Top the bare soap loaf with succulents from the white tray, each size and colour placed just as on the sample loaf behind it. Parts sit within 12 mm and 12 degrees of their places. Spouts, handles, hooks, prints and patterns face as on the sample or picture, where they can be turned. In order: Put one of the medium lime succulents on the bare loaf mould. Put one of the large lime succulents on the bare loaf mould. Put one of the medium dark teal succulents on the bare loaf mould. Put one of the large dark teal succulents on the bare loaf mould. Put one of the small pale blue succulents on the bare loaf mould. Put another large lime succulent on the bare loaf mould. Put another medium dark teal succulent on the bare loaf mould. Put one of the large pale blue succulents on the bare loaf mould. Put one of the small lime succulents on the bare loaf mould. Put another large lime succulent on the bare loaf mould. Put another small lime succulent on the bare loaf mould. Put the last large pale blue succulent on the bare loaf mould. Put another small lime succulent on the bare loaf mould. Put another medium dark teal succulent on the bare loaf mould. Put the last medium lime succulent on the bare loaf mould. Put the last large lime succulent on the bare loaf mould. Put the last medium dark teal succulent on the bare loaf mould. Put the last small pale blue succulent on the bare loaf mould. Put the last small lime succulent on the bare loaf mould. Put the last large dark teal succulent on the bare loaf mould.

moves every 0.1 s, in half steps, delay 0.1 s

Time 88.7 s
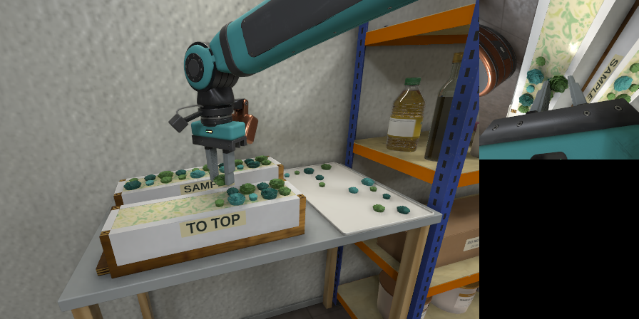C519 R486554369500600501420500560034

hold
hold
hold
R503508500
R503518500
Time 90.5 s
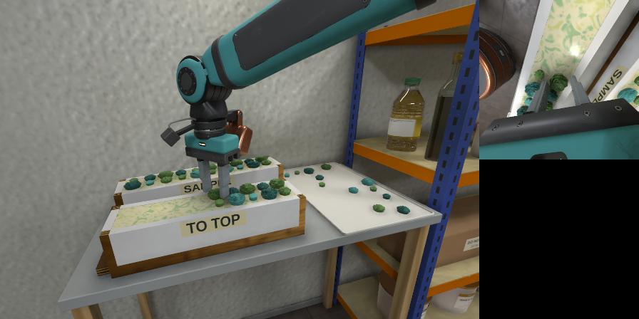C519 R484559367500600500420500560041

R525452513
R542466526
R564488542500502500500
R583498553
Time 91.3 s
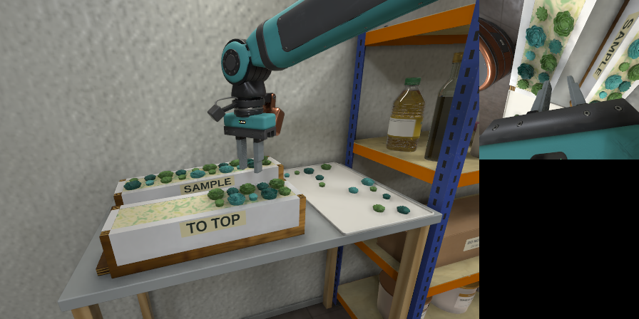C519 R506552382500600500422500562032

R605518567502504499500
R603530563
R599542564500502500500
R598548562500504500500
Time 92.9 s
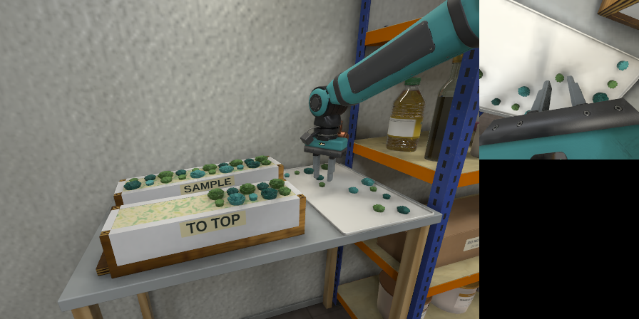C519 R561577418500600500426500567032

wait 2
R501508499
R501518499
R501524499
R501520499500500500497
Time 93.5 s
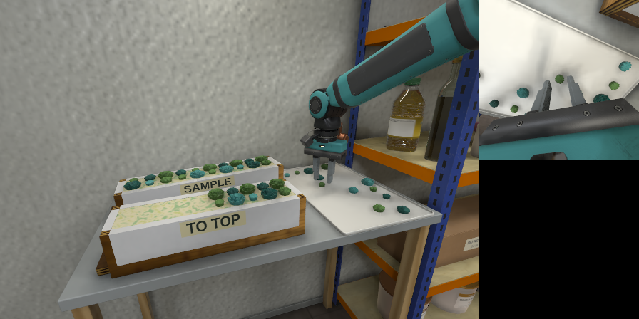C519 R561579418500600500426500567032

R501516499500500500496
R501510499500500500497
R501506499
R500500497500500500497
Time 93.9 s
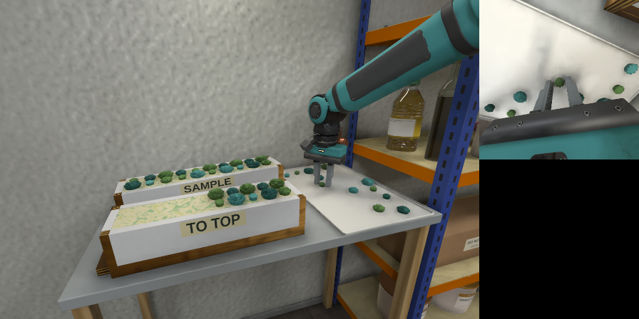C519 R561582418500600500426500567026

hold
R501498499500500500497
hold
R501498499500500500497
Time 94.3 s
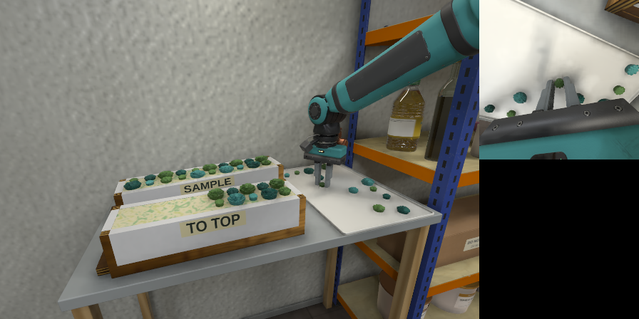C519 R561582418500600500426500567020

hold
hold
R501496499500500500497
hold
R500486500
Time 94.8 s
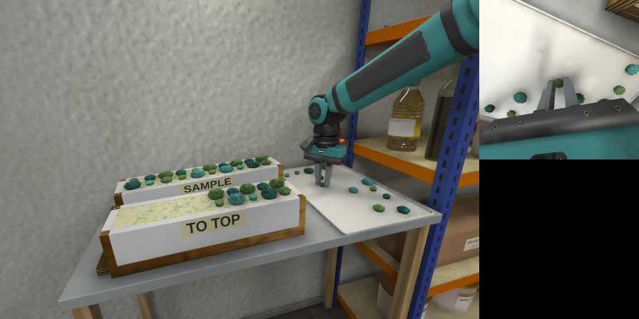C519 R561582418501600500426501567018

R500472500
R496452496
R491436490501502501500
R471436480501504501500
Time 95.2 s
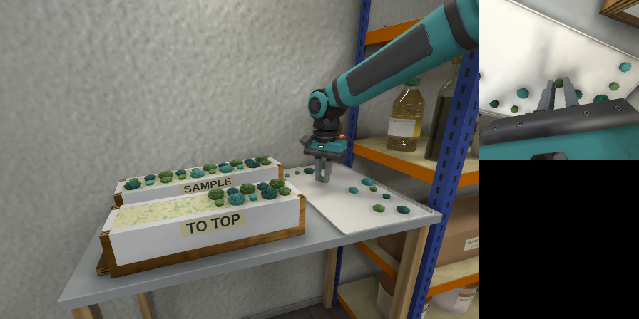C519 R560577418501600500426501567018

R451442467500508500500
R425454452500510500500
R410454442500514500500
R400454436499514501500
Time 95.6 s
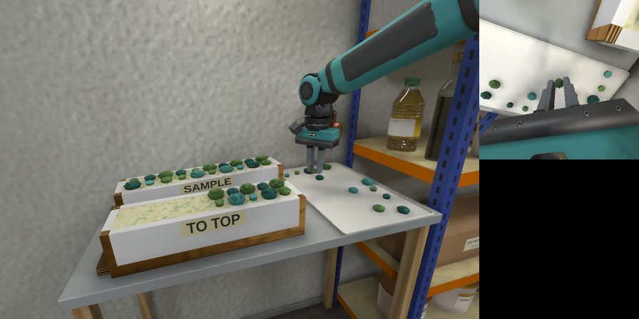C519 R550567411500600500429500571018

R397454433499516501500
R397456432499514501500
R397456433500516500500
R396456434500516500500
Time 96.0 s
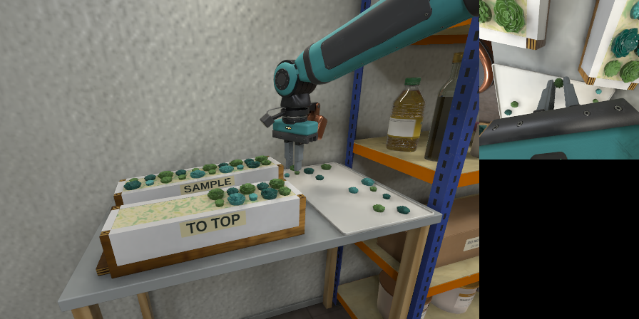C519 R531559400500600500436500577018

R394460433499516502500
R395470430499514502500
R392480430499514502500
R393492429499516502500
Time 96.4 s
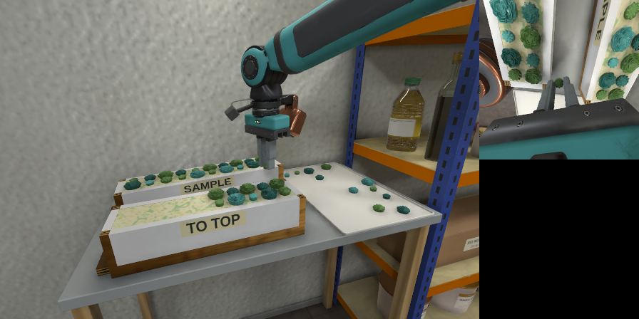C519 R512553387501600500444500583018

R393496430499516502500
R393498430499516502500
R393498429499516502500
R401502435499514502500
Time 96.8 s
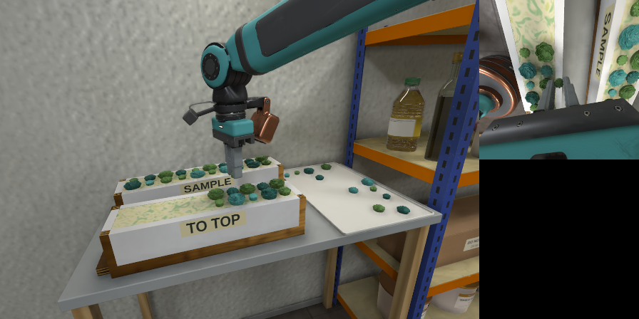C519 R492553375500600500453500588018

R414508445500512500500
R438506459500510500500
R460504473
R480500485499504502500
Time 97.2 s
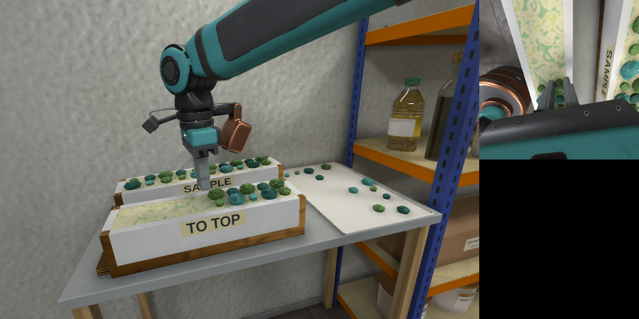C519 R477554365501600500460500592018

hold
hold
hold
R503508499
R503518499
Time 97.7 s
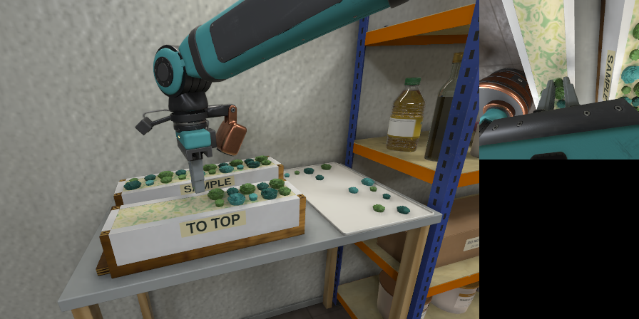C519 R475554364500600500461500592018

R503524499
R503522499
R503516499
R503510499500500500507
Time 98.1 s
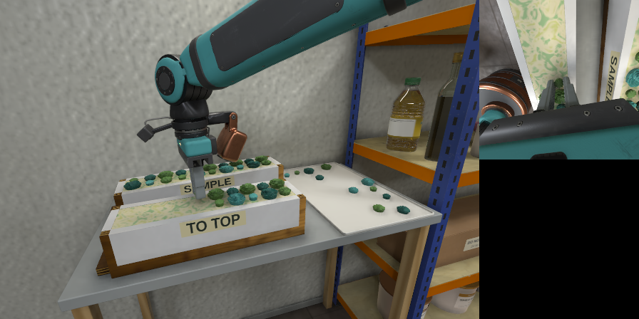C519 R475559364500600500461500592018

hold
R503500499
hold
hold
R501486498
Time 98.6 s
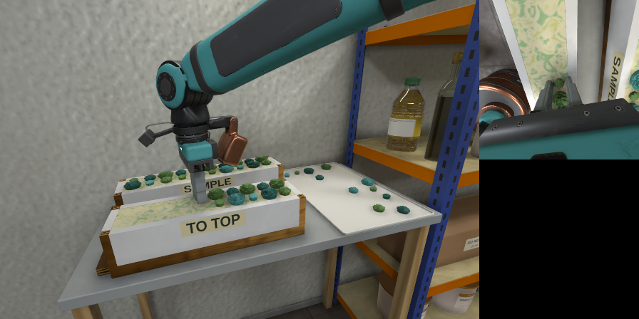C519 R475560364500600500461500592025

R503472499
R506452500
R516442504503500499524
R532450511502500496500
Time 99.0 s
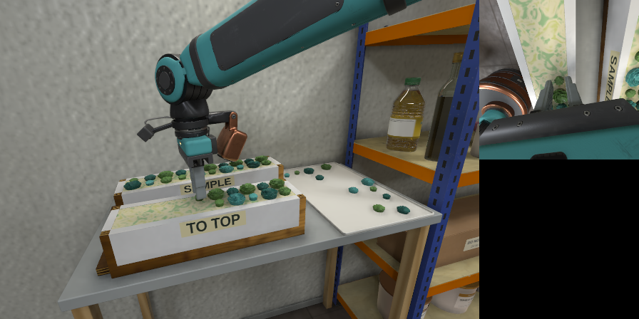C519 R475557364500600500461500592025

R551466519503500493500
R576486532505500489500
R598496541505500487500
R612500547506500485500
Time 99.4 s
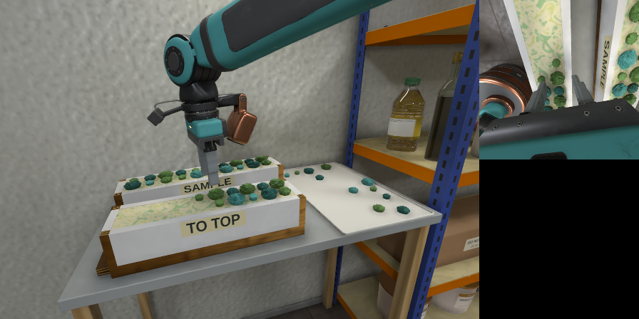C519 R483550368504600502461500592049

R620502551507500483500
R621504553508500482500
R622504551508500482500
R622504551508500482500
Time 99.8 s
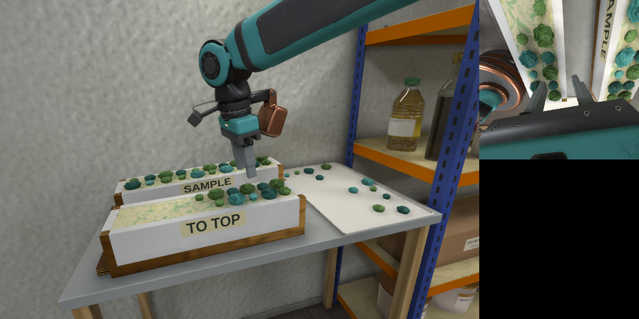C519 R504551377514599505461500592049

R620504550509500484500
R619510552509500484500
R619518552509500484500
R619530552508500482500
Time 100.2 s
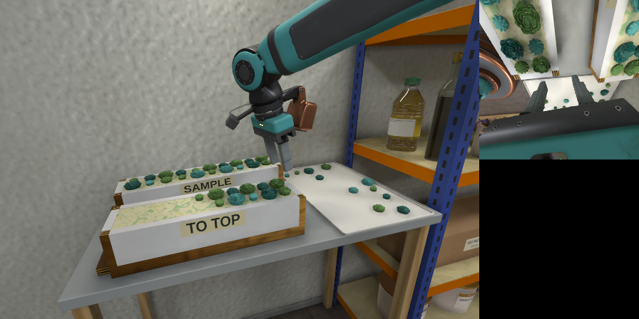C519 R526552387523597510461500592049

R618534550508500482500
R616534549508500482500
R616534549507500483500
R615534551507500483500
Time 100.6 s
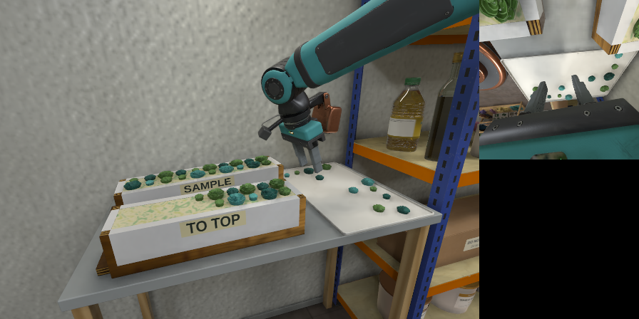C519 R547558396534593514461500592049

R615536551509500484500
R615536551510498482500
R616536549510498482500
R618536550507500483500
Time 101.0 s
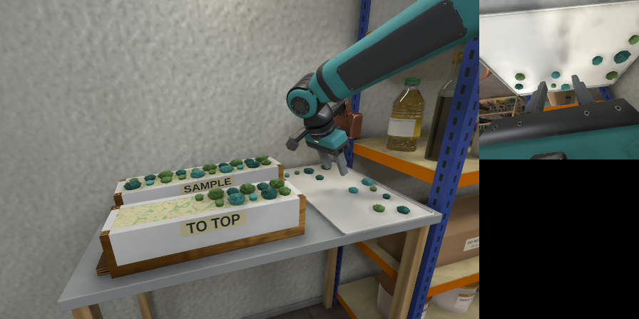C519 R567565405542589518461500592049

R614536549507500483500
R606534547506500485500
R591530541506500485500
R570520530507500490500
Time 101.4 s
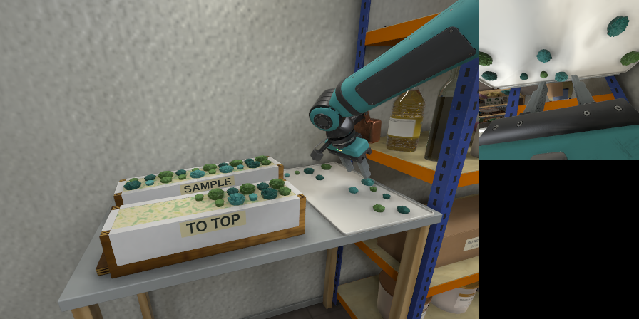C519 R588572414551583521461500592049

R547512518505500493500
R523504507
R507500503501500498500
hold
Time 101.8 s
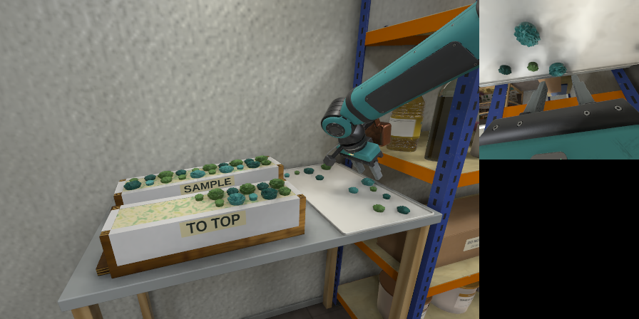C519 R598575418555580523461500592049

hold
hold
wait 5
R501508498
R501518498
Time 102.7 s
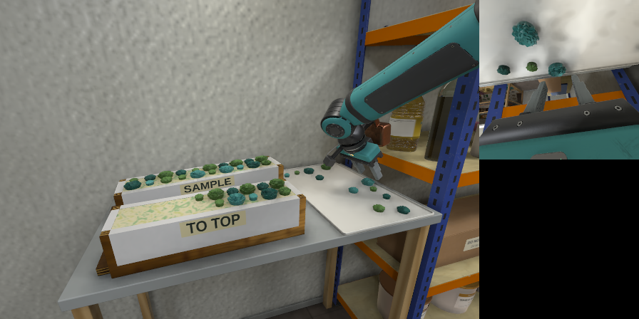C519 R598575419555580523461500592049

R501524498
R501522498500500500497
R501518498
R501512498500500500497
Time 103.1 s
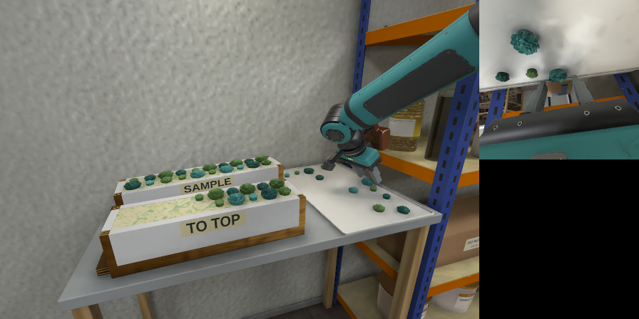C519 R598579419555580523461500592046

hold
R501500498500500500497
hold
R501498498500500500497
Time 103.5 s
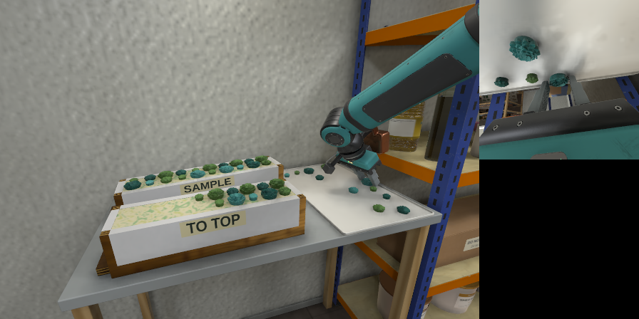C519 R597581419555580523461500592040

hold
R501498498500500500497
hold
R502498501500500500497
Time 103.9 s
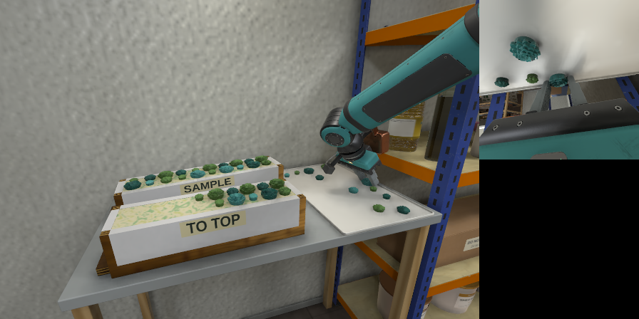C519 R597581418555580523461500592034

hold
hold
R501498498
R501496498
R501486498
